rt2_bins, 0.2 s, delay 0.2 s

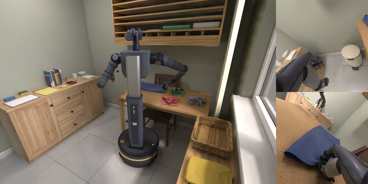R 459 -295 58, 7 23 -97, 26 94 24, 0, tips 14 41 122, 21 56 125, 4 55 125, -13 51 121, -28 53 109. L 382 417 183, 8 2 -100, -96 -25 -9, 36, tips 15 -21 124, 21 -72 125, 4 -73 125, -12 -73 121, -28 -75 109. Base. Camera -1400 -304 788, 90 19 -39, 19 -98 -3

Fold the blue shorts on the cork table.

0 128 129 136 125 128 127 255 128 128 128 128 128 128 128 128 128 128 127 128 128 127 128 128 128 128 128 128 128 159 128 128 128 128 128 128 128 128 128 128 128 128 128 128 128 128 128 128
